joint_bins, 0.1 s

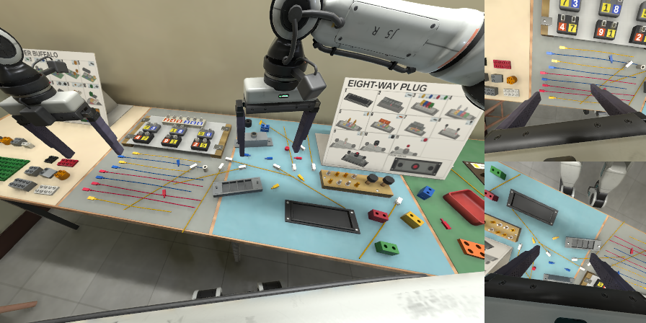R joints 102 31 -85 102 -77 98 -107, 428 -105 194, 0 0 -100, 0 100 0, 128. L joints 120 53 -124 81 108 -84 22, 512 388 147, 0 0 -100, 0 -100 0, 128. Torso joints 282. Base. Head -6 50. Camera 147 -8 485, 64 -6 -76, -10 -100 0

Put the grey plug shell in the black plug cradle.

128 128 128 128 128 128 128 255 128 128 128 128 128 128 128 255 128 132 128 117 128 128
